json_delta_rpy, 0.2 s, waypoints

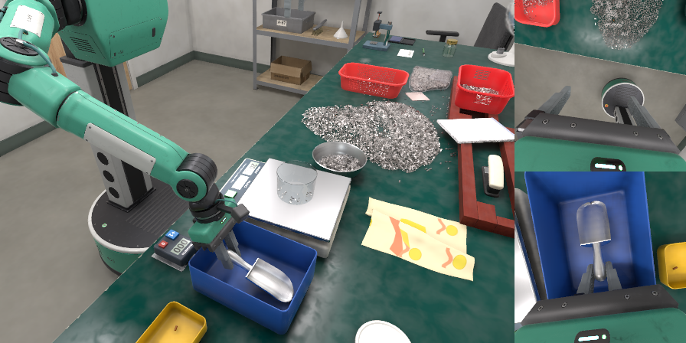R 767 -443 54, 33 1 -95, 3 -100 0, 22. L 518 404 358, 0 0 -100, 0 -100 0, 110. Camera 1043 -832 648, -38 70 -61, 88 48 0

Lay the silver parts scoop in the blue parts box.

{"right": {"position": {"x": -6.1, "y": -0.2, "z": -14.7}, "rotation": {"roll": 0.1, "pitch": 8.1, "yaw": 0.0}, "grip": 0.11}, "left": {"position": {"x": 0.0, "y": 0.1, "z": 0.0}}}
